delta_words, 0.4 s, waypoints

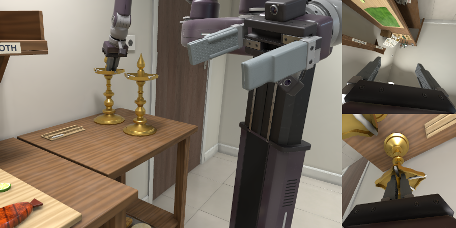R -255 157 1212, -26 90 34, -80 0 -60, 13. L 60 27 318, -86 31 -41, 47 13 -88, 94. Base. Camera 403, 1 28 96, 100 -5 0

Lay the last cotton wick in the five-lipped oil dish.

R left 8 up 21 near 13 ccw 1 tipleft 1 close 1 L right 0 B500500500
